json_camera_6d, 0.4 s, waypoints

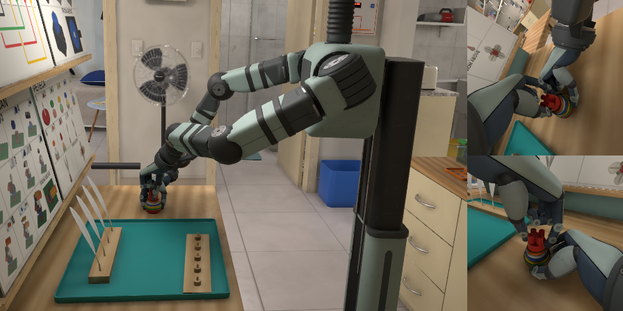R -245 155 1468, 12 87 -48, -98 2 -21, 24, tips 12 14 104, 12 65 105, 6 38 53, -9 37 47. L -242 116 1448, -6 96 27, 86 18 -48, 6, tips -2 -26 104, 26 -52 106, 6 -38 58, -9 -35 52. Base. Camera 1364, 4 -96 -27
{"right": {"position": [-0.245, 0.155, 1.468], "rotation": [0.173, -0.496, -0.851, -0.977, 0.022, -0.211], "gripper": 0.024, "thumb": [0.012, 0.014, 0.104], "index": [0.012, 0.065, 0.105], "middle": [0.006, 0.038, 0.053], "ring": [-0.009, 0.037, 0.047]}, "left": {"position": [-0.242, 0.116, 1.448], "rotation": [0.509, -0.202, 0.837, 0.859, 0.182, -0.478], "gripper": 0.006, "thumb": [-0.002, -0.026, 0.104], "index": [0.026, -0.052, 0.106], "middle": [0.006, -0.038, 0.058], "ring": [-0.009, -0.035, 0.052]}, "base": [0.000, 0.000, 0.000]}

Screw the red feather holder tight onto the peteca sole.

{"right": {"position": [-0.245, 0.155, 1.468], "rotation": [0.173, -0.495, -0.851, -0.977, 0.023, -0.212], "gripper": 0.010, "thumb": [0.013, 0.033, 0.100], "index": [0.015, 0.047, 0.101], "middle": [0.006, 0.038, 0.053], "ring": [-0.009, 0.037, 0.047]}, "left": {"position": [-0.242, 0.117, 1.449], "rotation": [0.509, -0.202, 0.837, 0.859, 0.182, -0.479], "gripper": 0.017, "thumb": [0.005, -0.018, 0.104], "index": [0.020, -0.060, 0.106], "middle": [0.006, -0.038, 0.058], "ring": [-0.009, -0.035, 0.052]}, "base": [0.000, 0.000, 0.000]}
